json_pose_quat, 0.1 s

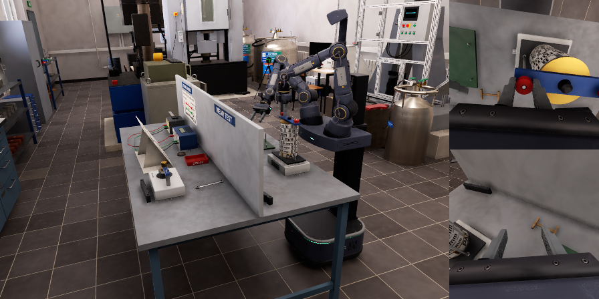R 470 -158 249, 67 47 -57, 57 -82 0, 59. L 370 26 325, 0 0 -100, -4 100 0, 28. Base. Camera 1308 1755 848, -29 -89 -36, -95 32 -4
{"right": {"position": [0.470, -0.158, 0.249], "rotation": [0.141, -0.845, -0.266, -0.442], "gripper": 0.059}, "left": {"position": [0.370, 0.026, 0.325], "rotation": [0.000, -0.020, 1.000, -0.002], "gripper": 0.028}, "base": [0.000, 0.000, 0.000]}

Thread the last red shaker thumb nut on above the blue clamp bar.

{"left": {"position": [0.371, 0.026, 0.323], "rotation": [0.003, 0.210, 0.978, 0.000], "gripper": 0.000}}
